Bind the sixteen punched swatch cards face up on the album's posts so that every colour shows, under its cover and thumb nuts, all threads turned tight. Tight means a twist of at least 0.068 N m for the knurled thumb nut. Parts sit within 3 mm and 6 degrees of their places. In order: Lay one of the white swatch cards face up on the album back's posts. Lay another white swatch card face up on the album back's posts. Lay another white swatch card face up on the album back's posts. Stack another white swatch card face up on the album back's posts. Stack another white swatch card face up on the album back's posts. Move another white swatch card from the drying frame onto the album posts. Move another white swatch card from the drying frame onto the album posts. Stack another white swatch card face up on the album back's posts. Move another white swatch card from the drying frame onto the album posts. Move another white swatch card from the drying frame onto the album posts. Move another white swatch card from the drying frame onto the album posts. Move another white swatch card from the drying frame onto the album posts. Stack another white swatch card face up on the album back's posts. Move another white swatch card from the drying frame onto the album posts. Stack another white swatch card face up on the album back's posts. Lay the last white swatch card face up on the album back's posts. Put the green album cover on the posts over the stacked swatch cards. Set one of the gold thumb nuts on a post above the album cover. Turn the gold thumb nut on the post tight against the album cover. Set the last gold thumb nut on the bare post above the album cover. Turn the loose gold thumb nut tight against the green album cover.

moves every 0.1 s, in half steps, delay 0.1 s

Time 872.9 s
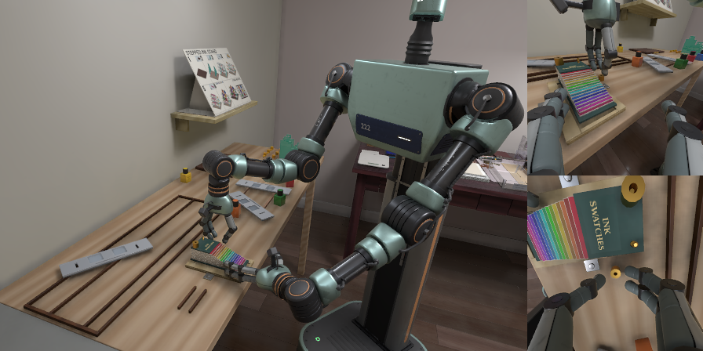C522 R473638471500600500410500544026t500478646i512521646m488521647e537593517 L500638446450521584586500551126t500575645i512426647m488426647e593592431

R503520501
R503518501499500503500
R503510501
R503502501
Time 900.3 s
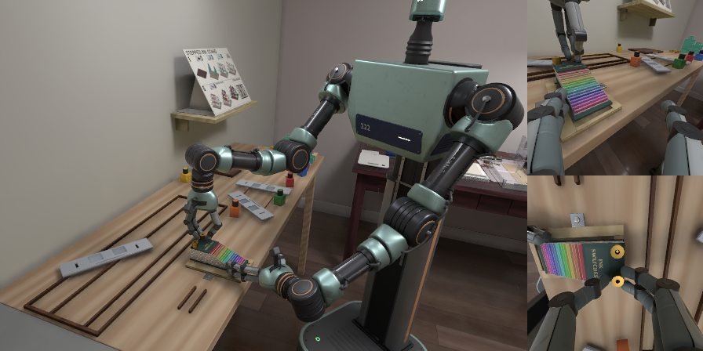C522 R464629463500600500401500514015t500484645i512516646m488516647e527582510 L502638447450521584586500551126t500575645i512426647m488426647e595593432

R501498502500388500500
R501496502500388500500t500499500
R501496504500388500500
R500498504500390500500
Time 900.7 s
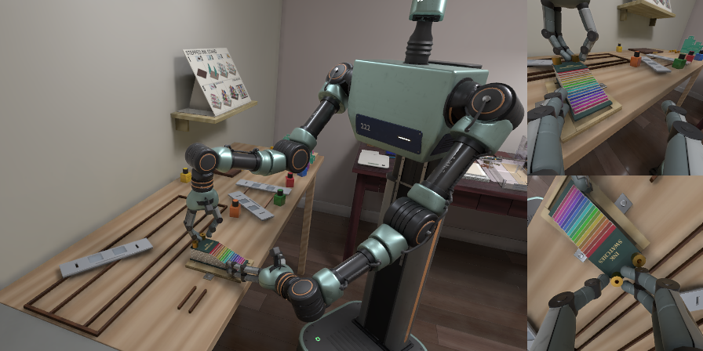C522 R463629463500600500421500439016t500483645i512516646m488516647e527582510 L502638447450521584586500551126t500575645i512426647m488426647e595593432

R499498503500392500500
R498498501500388500500
R500498500500390500500
R501498502500390500500
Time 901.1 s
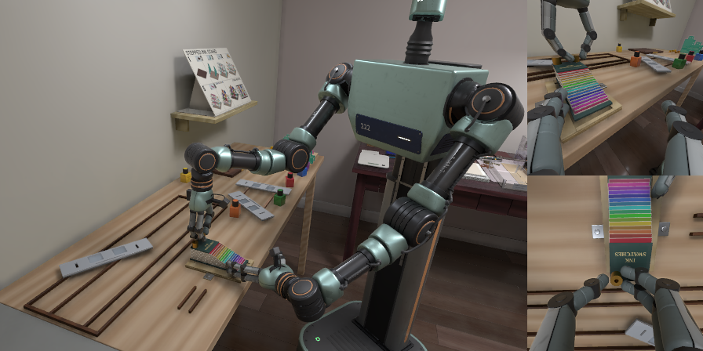C522 R463629463500600500487500401016t500483645i512516646m488516647e527581510 L502638447450521584586500551126t500575645i512426647m488426647e595593432

R501496502500388500500
R500498500500388500500
R500498500500390500500
R500498500500388500500
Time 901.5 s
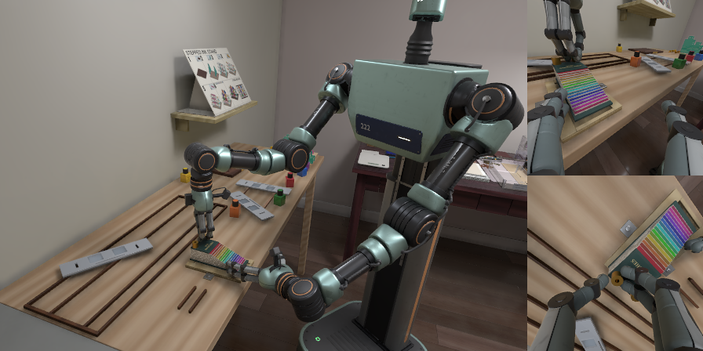C522 R462629463500600500561500421016t500483645i512516646m488516647e526581510 L502638447450521584586500551126t500575645i512426647m488426647e595593432

R502498499500390500500
R502498499500390500500
R502498499500390500500t500504500i500496500m500495500
R502498499500388500500t500505500m500494500
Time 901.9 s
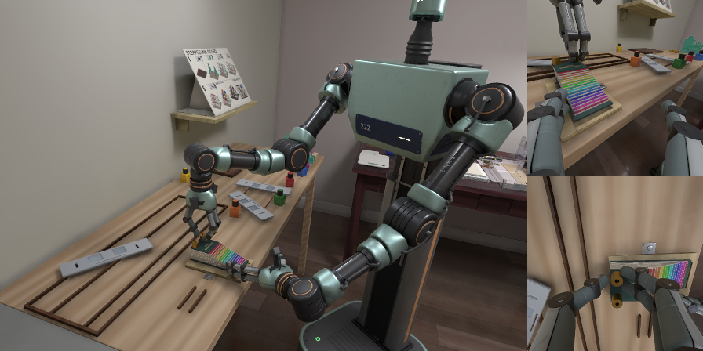C522 R462629463500600500599500488016t500483645i512516646m488516647e526581509 L502638447450521584586500551126t500575645i512426647m488426647e595593432

R504498499500396500500t500505500i500496500
R502498499500438500500t500505500i500495500m500494499
R502498499500482500500t500499500i500498500m500499499
R503498501500514500500t500504498i500497499m500496498
